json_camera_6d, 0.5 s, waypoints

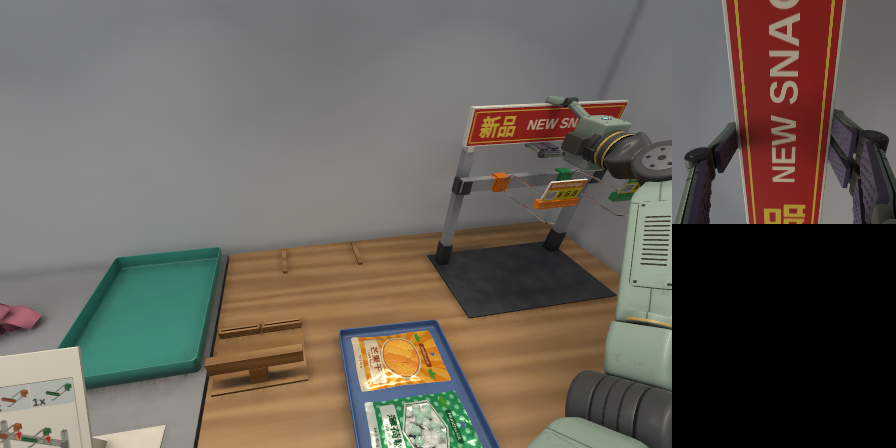R 445 -213 657, -17 -55 82, 0 83 56, 79. Base. Head 9 33. Camera 1349, 0 -84 -55
{"arm": {"position": [0.445, -0.213, 0.657], "rotation": [0.985, -0.095, 0.147, -0.004, 0.828, 0.560], "gripper": 0.079}, "base": [0.000, 0.000, 0.000], "head": [0.150, 0.581]}

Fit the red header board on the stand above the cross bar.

{"arm": {"position": [0.445, -0.202, 0.664], "rotation": [0.985, -0.094, 0.147, -0.003, 0.832, 0.555], "gripper": 0.069}, "base": [0.000, 0.000, 0.000], "head": [0.152, 0.580]}
